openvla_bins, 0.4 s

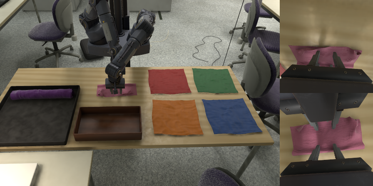R -147 -57 1412, 0 91 42, -100 2 -3, 44. L -146 -8 1357, -2 50 86, -100 2 -3, 44. Base. Camera 927, 1 -74 -67

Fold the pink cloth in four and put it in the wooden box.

128 132 132 128 128 128 101 128 132 132 128 128 128 102 128 128 128
